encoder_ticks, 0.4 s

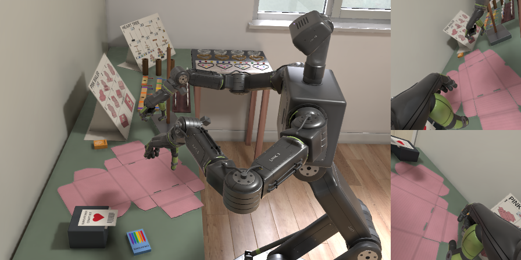R joints 55 42 -47 89 61 -64 5, 598 -208 924, 7 6 -100, 88 47 9, 28, tips 16 16 109, 16 77 109, 6 43 74, -10 40 66, -21 39 59. L joints 78 58 -77 118 69 -56 28, 479 146 975, 6 -9 -99, -80 59 -10, 72, tips 15 -6 125, 21 -93 126, 4 -93 125, -12 -95 122, -28 -94 107. Torso joints 408. Base. Camera 263 1307 1755, 9 -87 -49, -99 -12 4
2677,2529,1516,3056,2741,1324,2106,28,16,16,109,16,77,109,6,43,74,-10,40,66,-21,39,59,2940,2703,1170,3385,2835,1415,2363,72,15,-6,125,21,-93,126,4,-93,125,-12,-95,122,-28,-94,107,408,0,0,2048

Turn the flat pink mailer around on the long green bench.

2642,2444,1520,2798,2881,1456,1745,29,16,16,107,16,77,108,6,43,74,-10,40,67,-21,39,60,2856,2665,1152,3238,3011,1557,1973,80,15,1,125,21,-93,126,4,-94,125,-12,-96,122,-28,-96,106,408,0,0,2048
